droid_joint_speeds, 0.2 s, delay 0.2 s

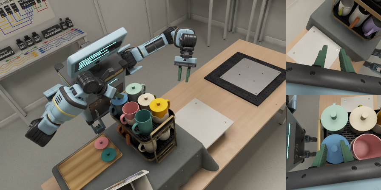R joints 135 33 -69 99 -49 87 -20, 381 -44 550, -10 55 -83, 98 17 0, 34. L joints 143 70 -97 101 -57 80 -29, 477 309 453, 24 -52 -82, -91 -42 0, 31. Torso joints 449. Base. Camera 1081 -349 1237, -61 38 -69, 65 74 -16

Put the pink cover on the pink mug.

[0.04, 0.32, 0.02, 0.05, 0.20, 0.12, -0.13, 0.69, -0.01, -0.01, -0.01, 0.01, -0.01, -0.01, 0.01, 0.72, 0.004, 0.000, 0.000, 0.00]
